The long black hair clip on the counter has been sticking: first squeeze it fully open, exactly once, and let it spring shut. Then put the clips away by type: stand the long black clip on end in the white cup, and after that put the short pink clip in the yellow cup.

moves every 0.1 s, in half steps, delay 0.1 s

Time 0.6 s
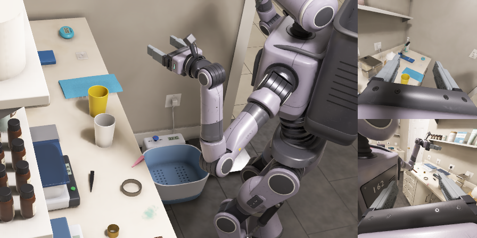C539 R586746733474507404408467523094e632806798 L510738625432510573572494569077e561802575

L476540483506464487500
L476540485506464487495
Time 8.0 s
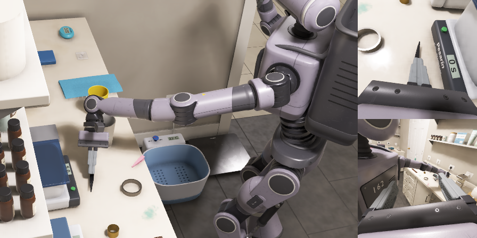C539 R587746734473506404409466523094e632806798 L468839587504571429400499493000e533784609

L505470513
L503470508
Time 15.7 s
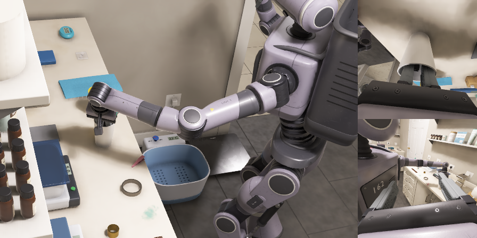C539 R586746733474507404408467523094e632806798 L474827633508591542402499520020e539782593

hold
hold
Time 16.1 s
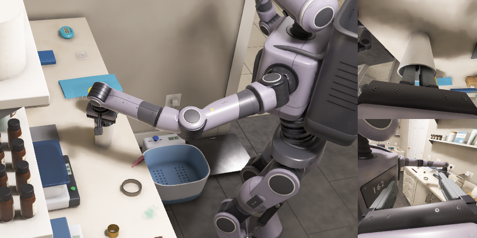C539 R586746733474507404408467523094e632806798 L474827633508591542402499520013e539782593

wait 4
L500500500500500500503
hold
hold
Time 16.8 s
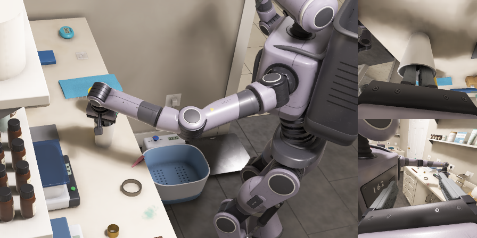C539 R586746733474507404408467523094e632806798 L474827633508591542402499520013e539782593

L499482490
L496460481
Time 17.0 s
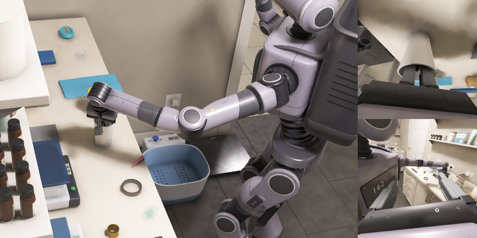C539 R586746733474507404408467523094e632806798 L474827633508591542402499520016e539782593

L495438471
L500430468498502502540
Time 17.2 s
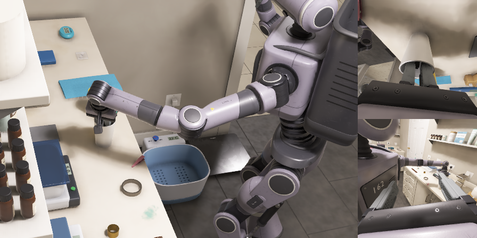C539 R586746733474507404408467523094e632806798 L473823631508591542402499520016e539780592

L516446468485504506540
L535472474472508511513
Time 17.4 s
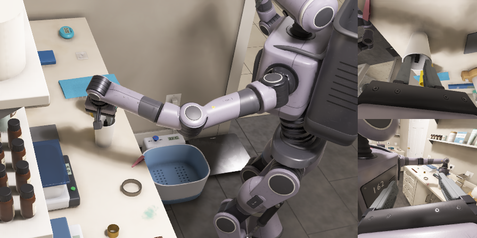C539 R586746733474507404408467523094e632806798 L473816628508591541402499521045e539777592

L544492483466510514500
L542498487466510516500
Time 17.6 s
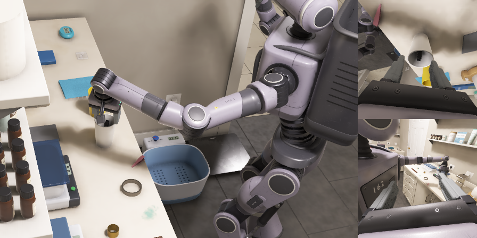C539 R586746733474507404408467523094e632806798 L477812625505595532403497524058e541776587

L537502490466508516500
L535504492464508514500
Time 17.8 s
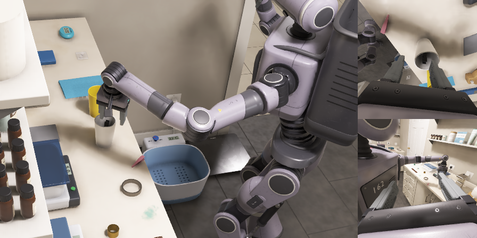C539 R586746733474507404408467523094e632806798 L481812624500598520404495528058e544775583

L535506492464510514500
L535506492466510516500
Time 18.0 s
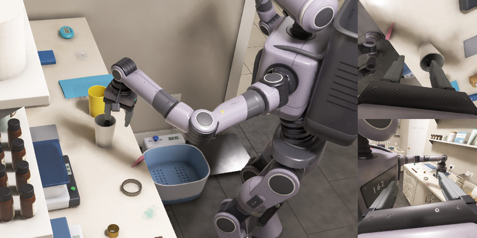C539 R586746733474507404408467523094e632806798 L484812623496599510405493530058e546775581

L537508490466510516500
L535510492466510514500
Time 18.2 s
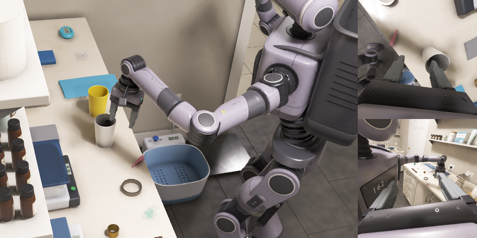C539 R586746733474507404408467523094e632806798 L488813622491600497407492535058e547775579

L535510492466510514500
L533510494466508514500
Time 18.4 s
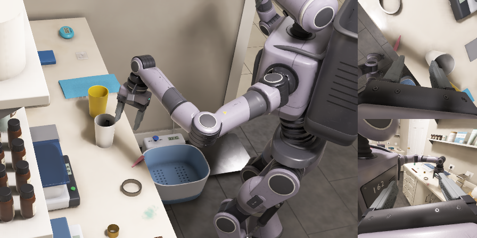C539 R586746733474507404408467523094e632806798 L493814621483597482409492540058e548775578

L533512492466508514500
L533516494464510516500
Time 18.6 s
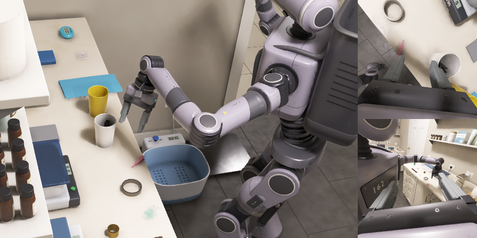C539 R586746733474507404408467523094e632806798 L495814621479594474410492543058e548775577

L533516492464510516500
L531518492466510514500e495506507
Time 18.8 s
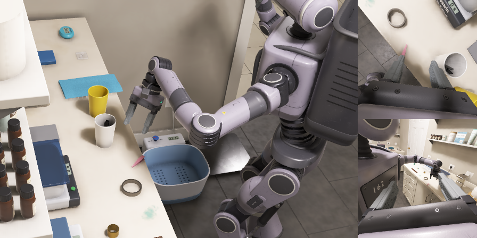C539 R586746733474507404408467523094e632806798 L500816620471587460413493548058e548776578

L527518491468508514500e491488511
L525520493468508514500e484472516
